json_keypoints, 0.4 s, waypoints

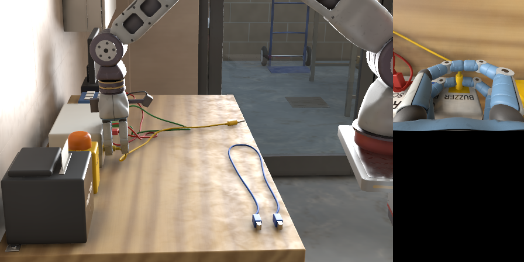R 923 25 26, -4 -1 -100, -21 98 0, 0, tips 18 4 128, 18 14 127, -18 12 131, -18 -10 130. Base. Camera 635 1332 536, 7 -94 -32, -100 -8 1
{"arm": {"points": [928.4, 26.6, 145.8, 925.3, 15.4, 25.9, 921.1, 35.0, 25.9], "thumb": [18.4, 4.2, 127.6], "index": [18.4, 13.9, 127.4], "middle": [-18.4, 12.1, 130.9], "ring": [-18.4, -10.3, 130.1]}, "base": [0.0, 0.0, 0.000]}

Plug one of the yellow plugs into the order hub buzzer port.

{"arm": {"points": [929.9, 26.4, 145.7, 927.5, 15.2, 25.9, 923.2, 34.8, 25.8], "thumb": [18.4, 19.5, 113.2], "index": [18.4, -13.1, 108.2], "middle": [-18.4, -21.3, 101.8], "ring": [-18.4, 22.2, 101.5]}, "base": [0.2, 0.0, 0.000]}
